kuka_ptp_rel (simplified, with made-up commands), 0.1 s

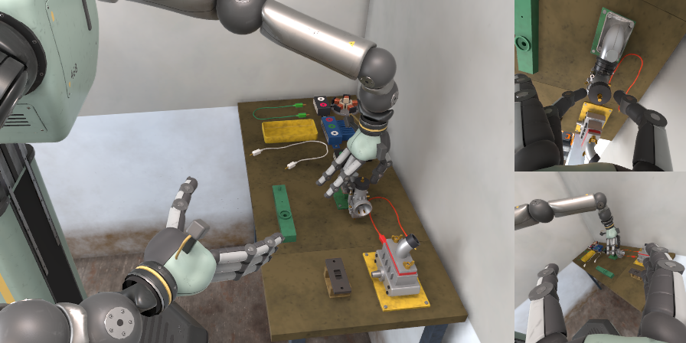R joints -39 40 48 131 -57 34 158, 384 -281 1081, 54 83 -14, 76 -55 -35, 126, tips 0 -75 145, 23 74 147, 0 74 147, -23 74 147. L joints 83 -8 -124 23 -69 26 -32, 678 78 833, -1 0 -100, 95 33 -1, 40, tips 0 30 145, 23 -100 132, 0 -28 146, -23 -102 129. Torso joints 762. Camera 419 -775 1575, 1 77 -64, 100 -2 -1

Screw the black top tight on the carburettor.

R: PTP_REL {A1 0.00, A2 0.01, A3 0.07, A4 0.00, A5 -0.01, A6 0.04, A7 0.06}
L: PTP_REL {A1 0.01, A2 -0.23, A3 -0.45, A4 -0.22, A5 0.04, A6 0.36, A7 6.04}
L: GRIP(40.0)
